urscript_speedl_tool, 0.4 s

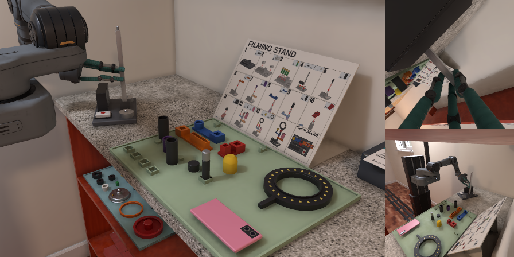R -257 352 1203, 97 20 15, -16 0 99, 25. Camera 1386, 0 43 90, 100 1 0

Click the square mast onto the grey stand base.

speedl(in_tool([0.020, -0.001, 0.004, -0.02, -0.01, 0.00]), a=5)
rq_move(220)
